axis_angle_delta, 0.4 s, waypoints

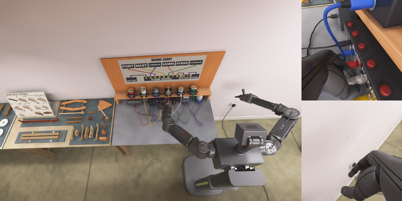R 613 -270 181, 43 47 -77, 34 -87 -34, 12, tips 12 22 105, 13 57 105, 6 37 62, -8 33 55, -18 33 50. L 649 466 36, 57 -19 -80, 5 -96 26, 7, tips 12 -26 104, 13 -54 105, 5 -36 59, -8 -35 52, -17 -33 48. Base. Camera -167 492 1538, 50 5 -87, -2 -100 -6

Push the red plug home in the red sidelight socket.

right position: 0.0 0.0 0.0; gripper: 1.2; thumb: 0.0 0.0 0.0; index: 0.0 0.0 0.0; middle: 0.0 0.0 0.0; ring: 0.0 0.0 0.0; little: 0.0 0.0 0.0
left position: -4.7 0.6 4.6; rotation: 0.24 -0.06 -0.97 3.2; gripper: 1.3; thumb: 0.1 0.4 0.1; index: 0.0 -0.3 0.0; middle: 0.0 0.0 0.2; ring: 0.0 0.0 0.2; little: 0.0 0.0 0.1
